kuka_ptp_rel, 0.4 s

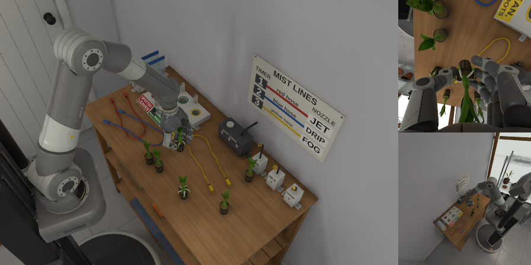R joints -28 26 -4 120 -22 39 -9, 502 160 159, 9 -11 -99, 83 56 1, 33, tips 0 -27 175, 30 22 177, 0 29 178, -30 22 177. Torso joints 876. Camera 240 -674 1258, 25 59 -77, 92 -39 0

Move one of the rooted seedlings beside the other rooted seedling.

PTP_REL {A1 -3.21, A2 -7.36, A3 -5.87, A4 4.06, A5 1.52, A6 8.05, A7 18.69}
GRIP(17.6)
